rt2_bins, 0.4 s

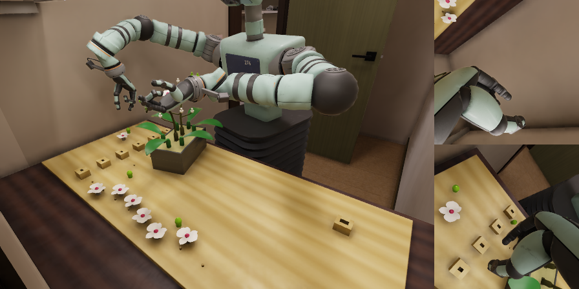R 540 -150 182, 35 18 -92, -90 -21 -38, 17, tips 13 19 105, 12 61 105, 6 36 62. L 576 209 328, 77 29 57, -64 36 68, 18, tips 13 -18 104, 13 -61 106, 6 -36 62. Base. Camera 759 692 474, -52 -70 -49, -80 61 -3

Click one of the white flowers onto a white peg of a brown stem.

0 128 128 128 128 128 128 199 128 128 128 128 128 128 128 128 128 126 121 135 79 161 132 198 128 128 128 128 128 128 128 128 128 128 128 128
